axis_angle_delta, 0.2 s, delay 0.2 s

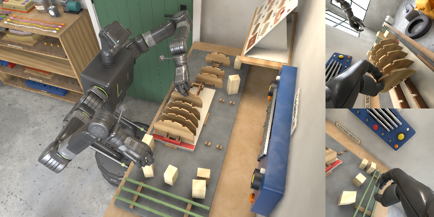R 455 -440 241, 3 0 -100, 100 0 3, 16, tips 15 32 124, 24 62 125, 7 62 125, -10 40 66, -21 39 60. L 471 3 159, 41 -4 -91, -7 99 -8, 2, tips 14 -37 124, 24 -53 126, 6 -56 124, -10 -43 56, -22 -42 50. Base. Camera 755 -819 1071, -30 58 -76, 92 37 -8

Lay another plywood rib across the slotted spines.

right position: 0.0 0.0 0.0; gripper: 1.5; thumb: 0.0 0.0 0.0; index: 0.0 0.0 0.0; middle: 0.0 -0.1 0.0; ring: 0.0 0.1 -0.1; little: 0.0 0.0 -0.1
left position: -0.1 0.1 -2.3; rotation: 0.10 0.55 0.83 0.1; gripper: 0.0; thumb: 0.1 -0.9 -0.3; index: -0.2 0.6 -0.3; middle: 0.0 0.3 -0.2; ring: 0.0 0.1 0.0; little: 0.0 0.0 0.0
base: 0.0 0.0 0.0
